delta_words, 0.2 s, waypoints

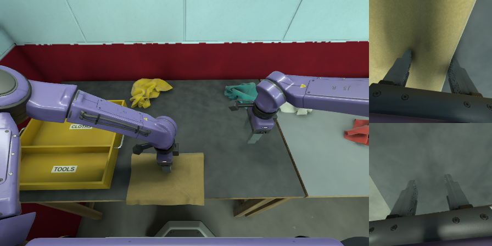R 232 517 324, -1 100 0, 0 0 100, 49. L -65 623 264, 0 100 -1, -1 1 100, 65. Base. Head 0 54. Camera 639, 0 81 58, 100 0 0

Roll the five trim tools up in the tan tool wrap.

L near 1 close 2 B500500500 E499499
